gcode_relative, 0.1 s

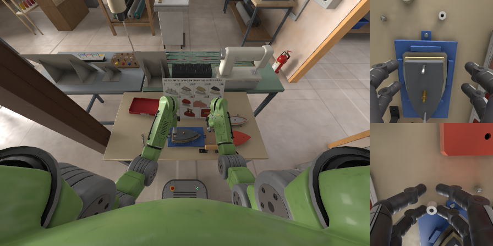R 500 -181 52, -1 0 -100, -100 -1 1, 12, tips 19 -14 147, 18 14 146, -18 14 146, -18 -14 147. L 467 77 109, 0 0 -100, 100 1 0, 96, tips 18 56 147, 18 -55 147, -18 -55 147, -18 56 146. Base. Head 0 60. Camera 100 -1 823, 50 0 -87, 0 -100 0

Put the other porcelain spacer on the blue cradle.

T1 G91 G1 X1.0 Y-2.1 Z-7.6 A0.0 B0.0 C0.0 S12.6
T2 G91 G1 X-3.3 Y-18.1 Z0.0 A0.0 B0.0 C0.0 S95.9
